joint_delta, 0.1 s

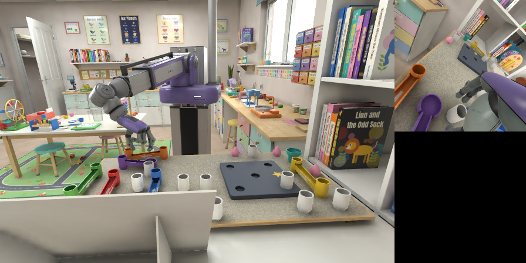R joints 14 79 106 36 -93 -112, 586 -26 128, 1 1 -100, -9 100 1, 50, tips 15 15 122, 24 80 123, 6 80 122, -9 31 78, -18 32 70. Torso joints 695. Base. Camera 1247 318 415, -94 -18 -30, -18 98 -2

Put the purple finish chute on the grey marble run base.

R543506520465439424501t500501500i500500500r500500499l500500500 B500500500
